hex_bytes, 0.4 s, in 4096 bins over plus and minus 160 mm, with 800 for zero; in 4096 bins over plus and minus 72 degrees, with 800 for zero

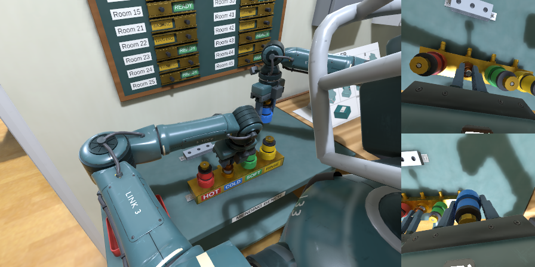R 199 395 634, -1 100 -1, 81 2 59, 53. L 54 464 477, -16 93 34, 90 0 45, 18. Base. Camera 552, -4 59 81, 100 7 0

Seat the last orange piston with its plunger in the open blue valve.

80080080080080080096B7CB802876800800800FF2800800800
